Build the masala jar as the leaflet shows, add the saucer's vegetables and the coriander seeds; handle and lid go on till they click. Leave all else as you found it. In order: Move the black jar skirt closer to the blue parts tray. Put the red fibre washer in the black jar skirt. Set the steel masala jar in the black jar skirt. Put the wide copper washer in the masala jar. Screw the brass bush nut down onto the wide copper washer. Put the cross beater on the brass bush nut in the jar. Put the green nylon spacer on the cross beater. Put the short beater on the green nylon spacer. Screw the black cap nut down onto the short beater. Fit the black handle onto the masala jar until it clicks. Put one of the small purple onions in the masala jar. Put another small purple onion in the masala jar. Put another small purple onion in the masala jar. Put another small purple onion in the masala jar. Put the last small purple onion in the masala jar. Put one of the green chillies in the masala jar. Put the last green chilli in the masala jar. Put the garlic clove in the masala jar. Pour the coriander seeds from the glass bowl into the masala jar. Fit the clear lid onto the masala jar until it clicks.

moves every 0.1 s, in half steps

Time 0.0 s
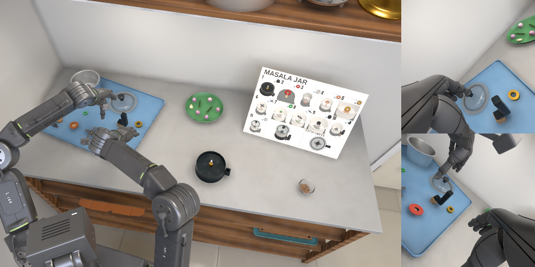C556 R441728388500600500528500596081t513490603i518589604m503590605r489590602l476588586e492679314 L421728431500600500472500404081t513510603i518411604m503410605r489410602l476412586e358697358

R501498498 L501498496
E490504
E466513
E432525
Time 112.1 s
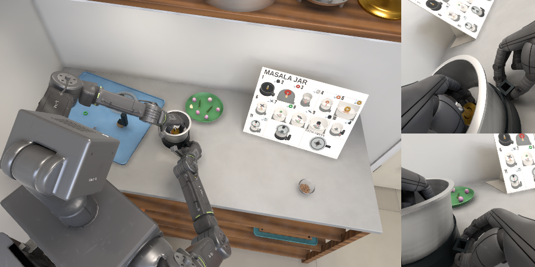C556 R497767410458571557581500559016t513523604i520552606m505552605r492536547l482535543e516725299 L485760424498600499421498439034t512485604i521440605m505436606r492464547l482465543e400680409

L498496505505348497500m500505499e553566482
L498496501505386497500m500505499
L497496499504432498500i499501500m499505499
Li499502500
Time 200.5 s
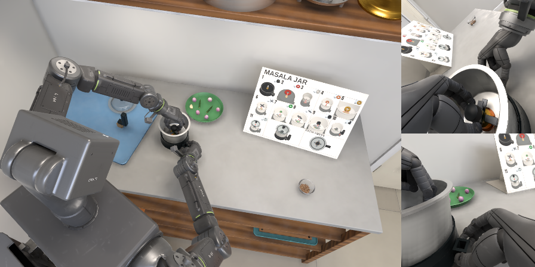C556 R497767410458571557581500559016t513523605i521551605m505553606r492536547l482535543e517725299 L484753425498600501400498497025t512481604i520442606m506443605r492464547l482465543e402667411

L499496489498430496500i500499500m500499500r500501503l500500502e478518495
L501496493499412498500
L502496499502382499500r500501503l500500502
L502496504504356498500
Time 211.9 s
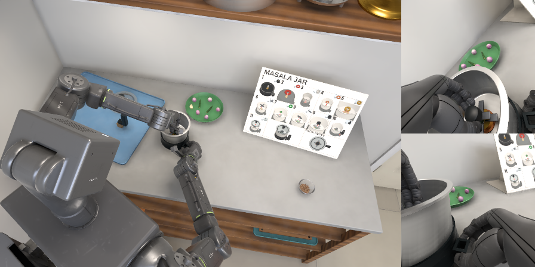C556 R497767410458571557581500559016t513523604i521551605m506552605r492536547l482535543e517725299 L484752424500600500468500405022t512478605i520443605m505444605r492466555l482467550e405681409

Li500505500m500505500
Lt500500499i500505500m500501500
Lt501493498i499503499m500504498l500500499
Lt502484495i499506498m499507497r500500498l500500498
Lt502477492i498509496m499510495
Lt502477492r500500497l501500498
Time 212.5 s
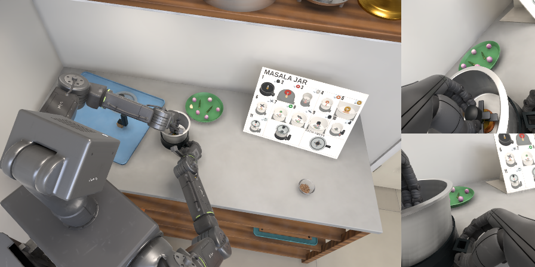C556 R497767410458571557581500559016t513523604i521551605m506552605r492536547l482535543e517725299 L484752424500600500468500405018t512476604i520446605m505446605r492466554l482467549e405681409

L499498498500514500500m500510496l501500498
L501498497500558500500i498510497r500500498
L499498498500606500500r500500498l500500498e447462504
L500498496500638500500t502479493r500500498l500500498
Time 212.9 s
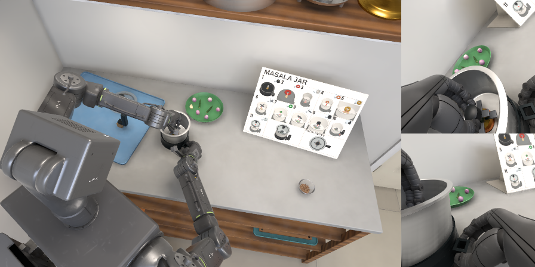C556 R497767410458571557581500559016t513523604i521551605m506552605r492536547l482535543e517725299 L484753424500600499446499416017t512476604i520446605m505446605r492466551l483467547e401679409

L500498496500646500500
L500498496501626497500r500500498l500500498e508428514
L499496498500600496500
L500496500502580495500e528458509
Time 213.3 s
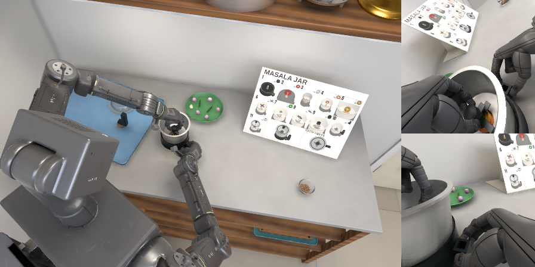C556 R497767410458571557581500559016t513523604i520551605m506552605r492536547l482535543e517725299 L484753424498600499406498466017t511475604i519445605m505445605r492467549l482467545e400668411

L501496502501570497500r499499499l500499499
L501496502501574497500
L500496500499592498500
L499496498498612496500
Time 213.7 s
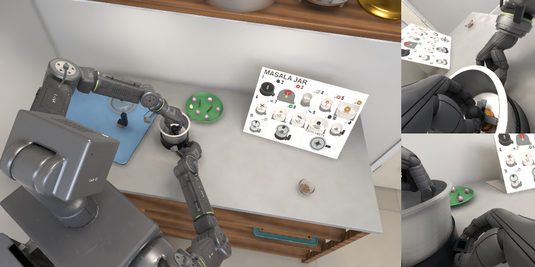C556 R497767410458571557581500559016t513523604i520551605m506552605r492536547l482535543e516725299 L484753424498600500401498513017t514475604i520445605m505446605r491466548l482466544e401670411

L501498497498634496500t500480493r500499499l500499499
L501498497497646497500
L502496495497618497500
L501496493497574497500t499481493r500499499l500499500
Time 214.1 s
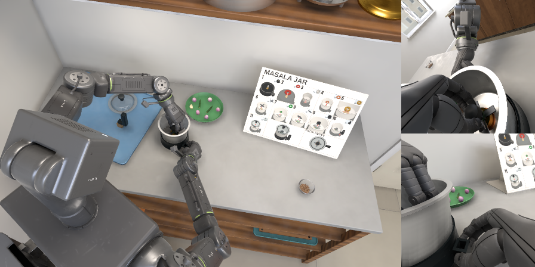C556 R497767410458571557581500559016t513523604i521551605m506552605r492536547l482535543e516725299 L484753425499600501428499570017t514475604i520445605m505446605r491465547l482465543e413680409

hold
hold
L498496496
Le510494502
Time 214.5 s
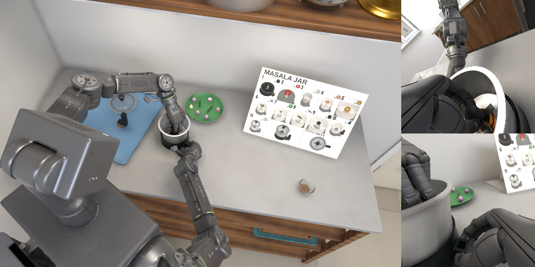C556 R497767410458571557581500559016t513523604i520551605m506552605r492536547l482535543e517725299 L484752424500600499445501584018t512476604i520445605m505446605r492464547l482465543e416681409

hold
hold
hold
hold
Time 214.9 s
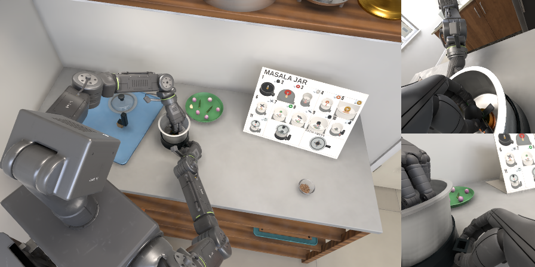C556 R497767410458571557581500559016t513523604i520551605m506552605r492536547l482535543e517725299 L484752424500600499445501584018t512475604i520445605m505446605r492464547l482465543e417680409

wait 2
L500498496500496500500t499488496i499507498m500506497
L500498496501484502500t500498500i500501500m500501500
Rt503519494i498492498 L499498498501444502500t500501500i500499500m500499500
L499498498503402501500t500501500i500498500m500498500e417480507
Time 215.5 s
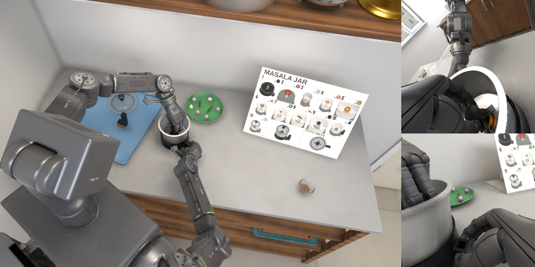C556 R497767410458571557581500559016t513523604i520551606m506552605r492536547l482535543e517725299 L485753424499600500433499574021t512477605i520444605m505444606r492464547l482465543e414679409

L499498498502376499500t500501500i500498500m500498500
L498496496501370497500t501502500i500498500m500498500
L500494496500378496500e453438508
L502494495499396494500
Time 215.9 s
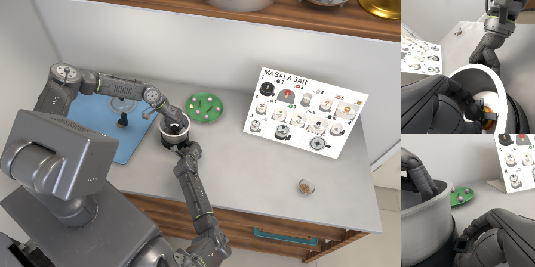C556 R497767410458571557581500559016t513523604i520551606m506552605r492536547l482535543e517725299 L484753425497600501401497515025t513479604i520441606m505442606r492464547l482465543e402673410

L501494493499414494500e502440508
L500496491497426495500
L502496490497430497500i500501500r500502502l500500502
L501498493499408498500r500502505l500502504
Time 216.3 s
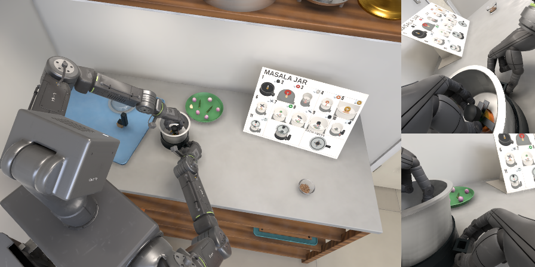C556 R497767410458571557581500559016t513523604i520551606m506552605r492536547l482535543e516725299 L484753424499600499402499478025t513479604i520441605m505442606r492465547l481465543e400667411

L502496499502380499500r500502505l500501503
L502494504504354498500r500500504e517568490
L503492505507344497500r500500503l500500501
L502492504507376497500l500500501
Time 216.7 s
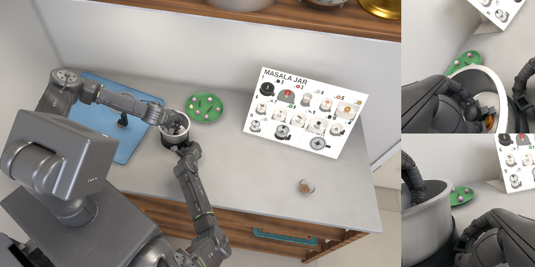C556 R497767410458571557581500559016t513523604i520551606m506552605r492536547l482535543e517725299 L484753424499600498447498415025t513479604i520442606m505441606r492466553l481466547e401677409

Ri499491497m499491497 L502494499505424497500
Lr500500501l500500501
Ll501501502
hold
